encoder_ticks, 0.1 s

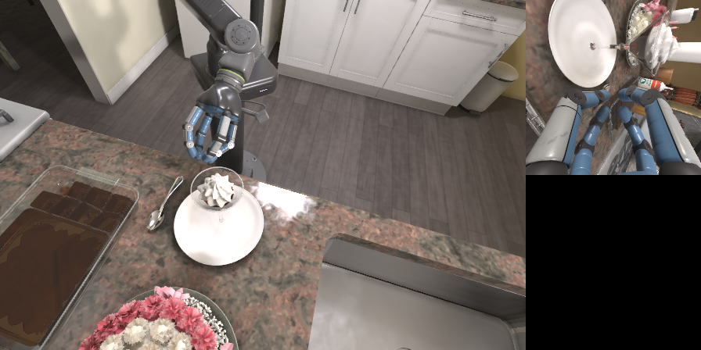R joints -88 -41 -86 118 75 -63 -40, 529 -277 1037, 54 -64 -54, -28 -75 60, 24, tips 0 -19 147, 21 0 147, 0 21 147, -20 0 147. Camera 884 -366 1493, -46 32 -83, 48 88 8
1047,1579,1072,3388,2900,1326,1589,24,0,-19,147,21,0,147,0,21,147,-20,0,147

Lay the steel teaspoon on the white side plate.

1121,1520,1103,3331,3035,1339,1398,14,0,-16,145,16,0,145,0,16,145,-15,0,145
